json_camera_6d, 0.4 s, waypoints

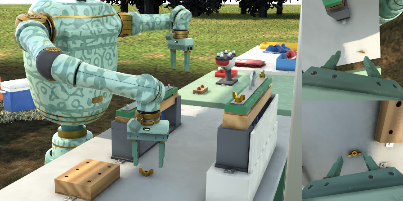R -8 174 1128, 0 97 26, -98 -4 18, 61. L 123 -146 1699, 0 97 24, -63 -18 75, 70. Base. Camera 486, 0 -97 -24
{"right": {"position": [-0.008, 0.174, 1.128], "rotation": [-0.182, 0.252, -0.950, -0.983, -0.043, 0.177], "gripper": 0.061}, "left": {"position": [0.123, -0.146, 1.699], "rotation": [-0.774, 0.153, -0.614, -0.633, -0.184, 0.752], "gripper": 0.070}, "base": [0.000, 0.000, 0.000]}

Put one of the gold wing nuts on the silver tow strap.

{"right": {"position": [-0.014, 0.197, 1.134], "rotation": [-0.195, 0.252, -0.948, -0.981, -0.046, 0.189], "gripper": 0.061}, "left": {"position": [0.123, -0.146, 1.699], "rotation": [-0.774, 0.153, -0.614, -0.633, -0.184, 0.752], "gripper": 0.070}, "base": [0.000, 0.000, 0.000]}
